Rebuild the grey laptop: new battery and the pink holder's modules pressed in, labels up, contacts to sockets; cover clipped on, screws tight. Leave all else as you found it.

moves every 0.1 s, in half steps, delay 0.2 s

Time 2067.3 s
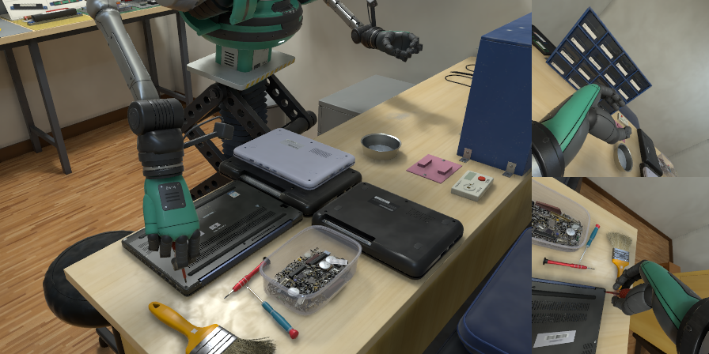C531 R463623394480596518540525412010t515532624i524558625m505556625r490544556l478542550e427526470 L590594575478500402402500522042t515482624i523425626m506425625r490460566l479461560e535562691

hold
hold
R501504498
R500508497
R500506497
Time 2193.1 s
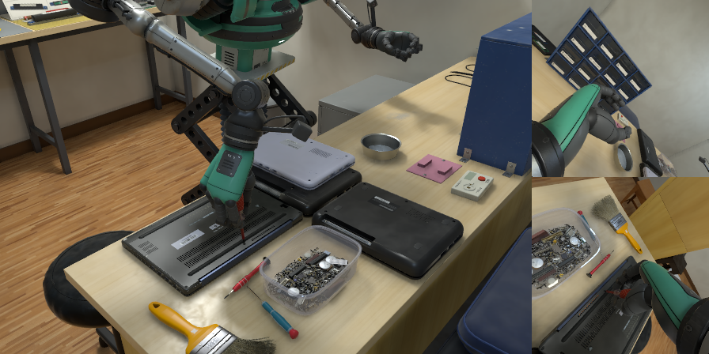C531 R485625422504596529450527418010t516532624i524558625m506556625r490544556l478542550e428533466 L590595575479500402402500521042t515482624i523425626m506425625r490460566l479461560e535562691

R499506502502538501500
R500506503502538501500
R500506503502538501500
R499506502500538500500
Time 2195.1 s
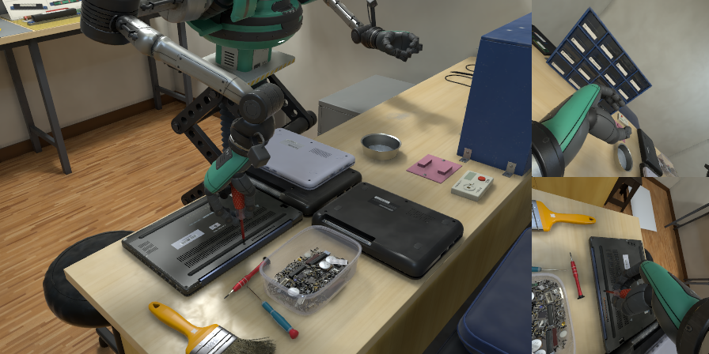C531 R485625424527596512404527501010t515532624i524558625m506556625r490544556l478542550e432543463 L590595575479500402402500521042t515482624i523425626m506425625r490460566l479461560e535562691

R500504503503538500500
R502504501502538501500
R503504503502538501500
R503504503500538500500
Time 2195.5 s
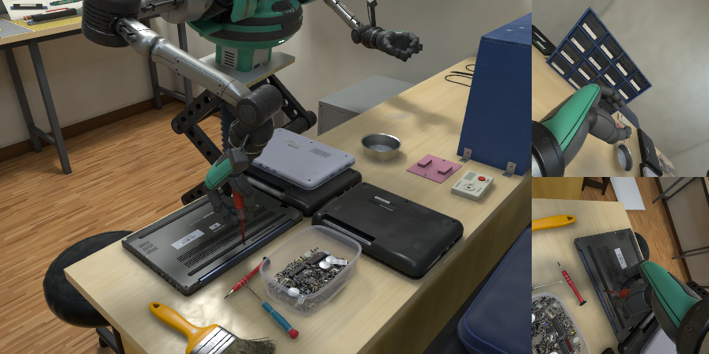C531 R485625424529596504407527527010t515532624i524558625m506556625r490544556l478542550e432543463 L590594575479500402402500521042t515482624i523425626m506425625r490460566l479461560e535562691

R502506501500538500500
R502506501500538500500
R502506501503540500500
R502506501503540500500
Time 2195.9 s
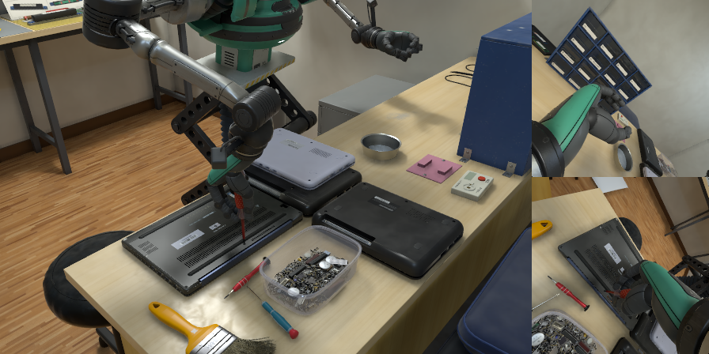C531 R486625424529596496418527551010t515532624i524558625m506556625r490544556l478542550e432544462 L590594575479500402402500521042t515482624i523425626m506425625r490460566l479461560e535562691

R502506501502538501500
R502506501500534500500
R500506500500522500500
hold
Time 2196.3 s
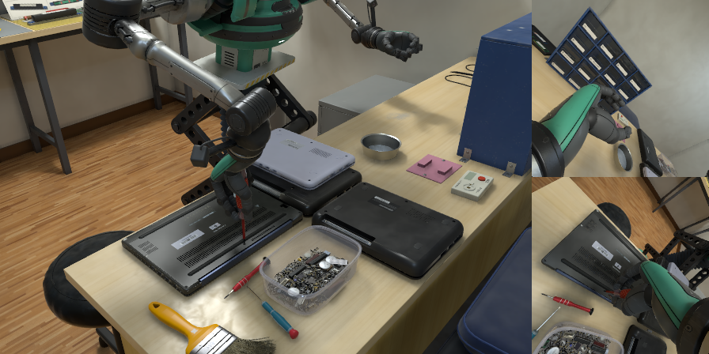C531 R486625424526596488435527571010t515532624i524558625m506556625r490544556l478542550e432544462 L590595575479500402402500521042t515482624i523425626m506425625r490460566l479461560e535562691

hold
R501506498503516500500
R501506498503532500500
R503506500500538500500
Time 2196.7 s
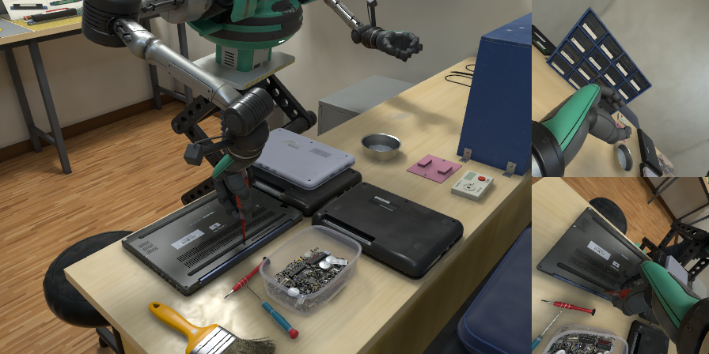C531 R486625424526596486441527576010t515532624i524558625m506556625r490544556l478542550e432544463 L590595575479500402402500521042t515482624i523425626m506425625r490460566l479461560e535562691

R503506500500538500500
R503506500500538500500
R501506498502538501500
R501506498502538501500t502516495m500494497
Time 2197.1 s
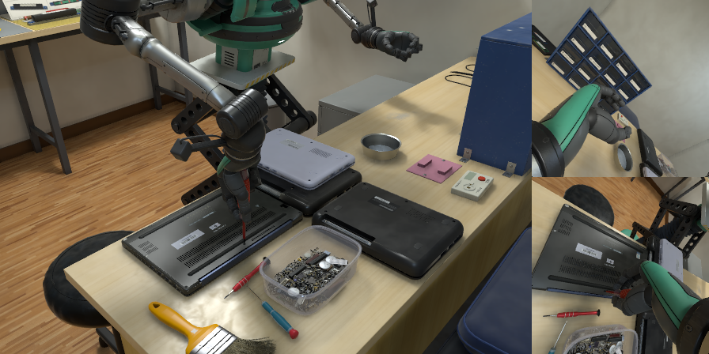C531 R487625424521596480463527589010t515532624i524558625m506556625r490544556l478542550e432543463 L590594575479500402402500521042t515482624i523425626m506425625r490460566l479461560e535562691

R501506498501538498500
R501506498500538500500
R501506498500540500500
R501506498502540501500
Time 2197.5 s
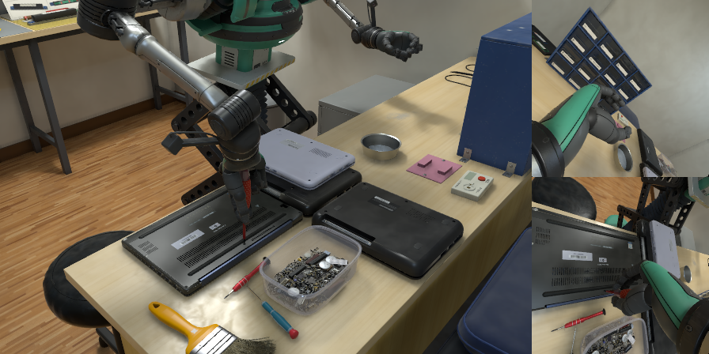C531 R487625424515596475489527596010t516532624i524558625m506556625r490544556l478542550e431541463 L590595575479500402402500521042t515482624i523425626m506425625r490460566l479461560e535562691

R501506498503538500500
R501506498500538500500
R500506500500536500500e493492505
R500506500500522500500
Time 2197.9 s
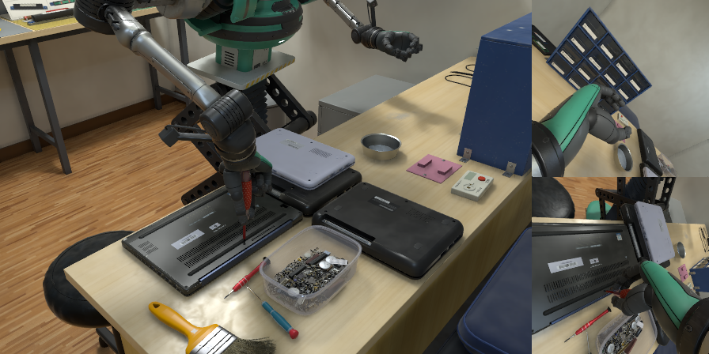C531 R487625423507596472516526595010t516532624i524558625m506556625r490544556l478542550e430538464 L590595575479500402402500521042t515482624i523425626m506425625r490460566l479461560e535562691

hold
hold
R498504499503516500500
R500504497502532501500
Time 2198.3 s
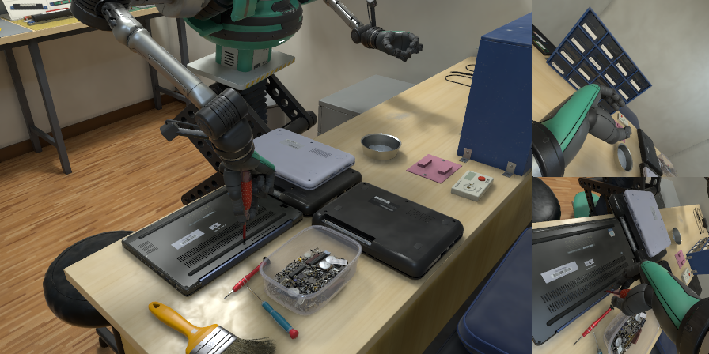C531 R487625423503596471528527592010t516532624i524558625m506556625r490544556l478542550e429537465 L590594575478500402402500522042t515482624i523425626m506425625r490460566l479461560e535562691

R500504497502538501500
R501504498500538500500
R500504497500538500500
R500504497500538500500
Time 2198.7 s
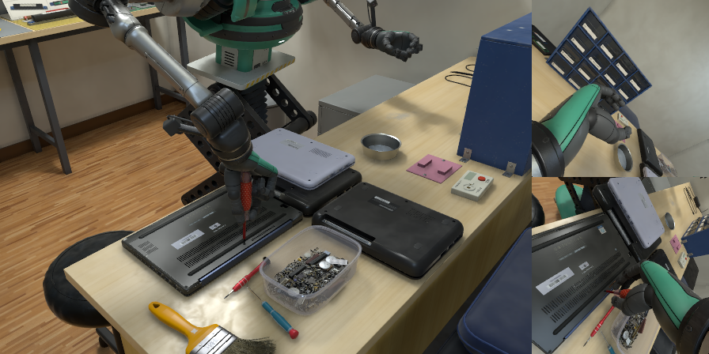C531 R488625423497596472547526584010t516532624i524558625m506556625r490544556l478542550e428535466 L590595575479500402402500521042t515482624i523425626m506425625r490460566l479461560e535562691

R500504497502538501500
R500504497502538501500
R500504497500538500500
R498504499500538500500
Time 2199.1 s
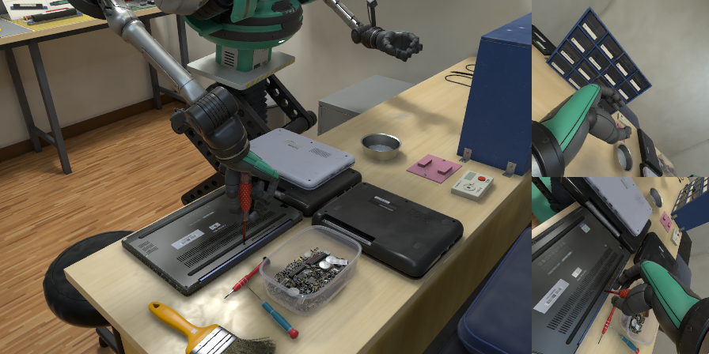C531 R488625423489596474568527568010t516532624i524558625m506556625r490544556l478542550e428532467 L590595575479500402402500521042t515482624i523425626m506425625r490460566l479461560e535562691

R497504497500538500500
R498504496500538500500
R500504497502538501500e496490505
R498504499502536501500
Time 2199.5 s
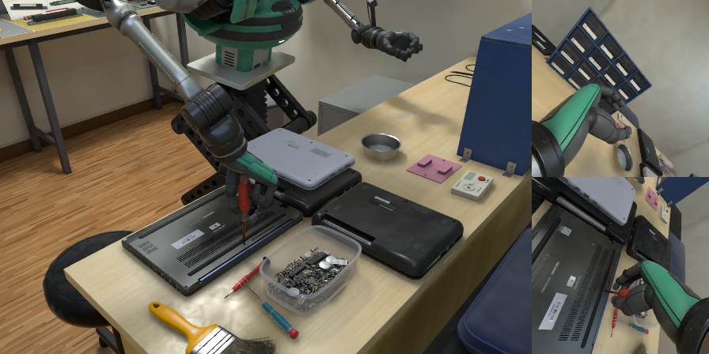C531 R487625422482596477584527547010t516532624i524558625m506556625r490544556l478542550e427528468 L590594575479500402402500521042t515482624i523425626m506425625r490460566l479461560e535562691

R498504499500522500500
R497504500500508500500
R497504500500502500500
hold
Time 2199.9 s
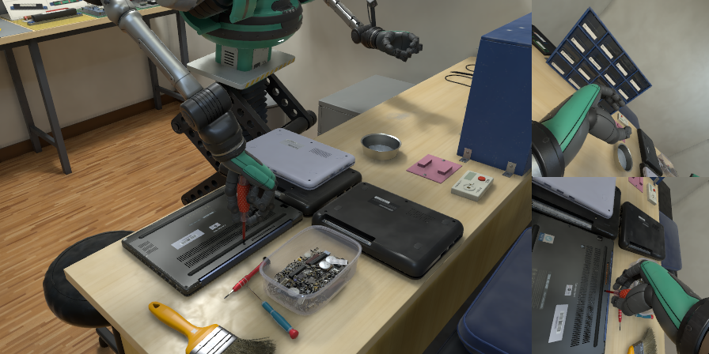C531 R487625422478596481592527529010t516532624i524558625m506556625r490544556l478542550e427526469 L590595575479500402402500521042t515482624i523425626m506425625r490460566l479461560e535562691

R498502499
R498492499
R499482502500492500500
R499482502500456500500
R497492503500414500500
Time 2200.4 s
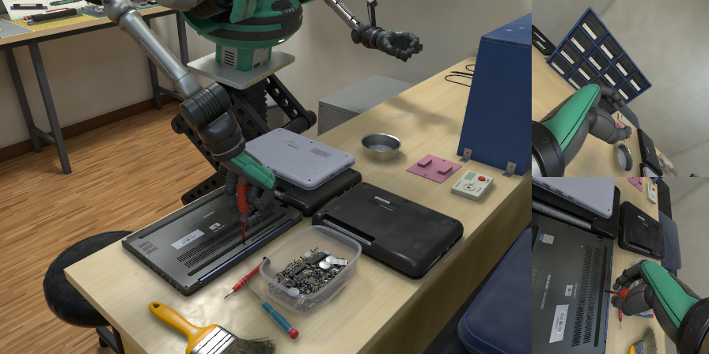C531 R487625422478596482592527528010t516532624i524558625m506556625r490544556l478542550e427526469 L590595575479500402402500521042t515482624i523425626m506425625r490460566l479461560e535562691

R497500503500394500500
R496500502497390500500
R494500501497388500500
R494500501500388500500
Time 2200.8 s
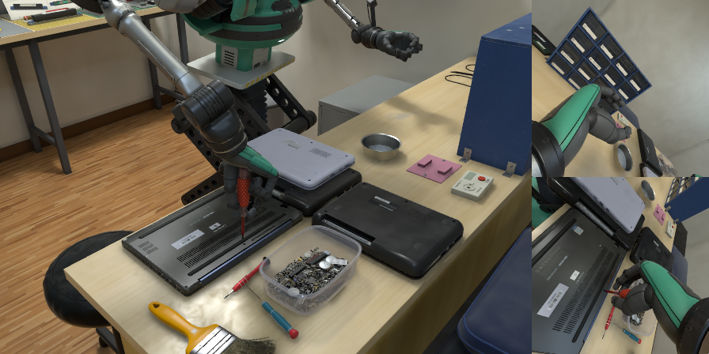C531 R487622422490596473566527570010t516532624i524558625m506556625r490544556l478542550e427531468 L590594575479500402402500521042t515482624i523425626m506425625r490460566l479461560e535562691

R494500501500390500500
R493500499499390502500t500516495i498491497m499495498
R493500497499390502500
R494500495499390502500
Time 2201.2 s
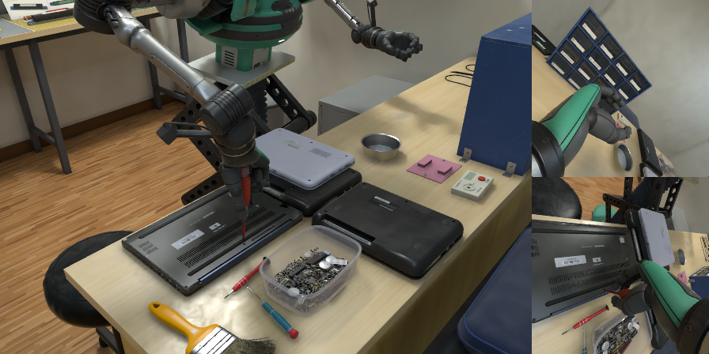C531 R487622423514596474495527596010t516532624i524558625m506556625r490544556l478542550e430539464 L590595575479500402402500521042t515482624i523425626m506425625r490460566l479461560e535562691

R494500495497388500500
R495500496497388500500
R497500495497390500500
R498500493497390500500
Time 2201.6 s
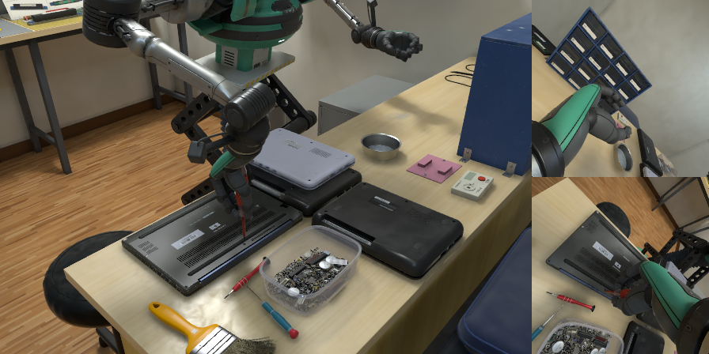C531 R486622422529595492427527563010t516533624i524558626m505556625r490544556l478542550e432544462 L590595575479500402402500521042t515482624i523425626m506425625r490460566l479461560e535562691

R499500494497390500500
R501500496499390502500e488478508
R501500496499390502500
R503498497500390500500
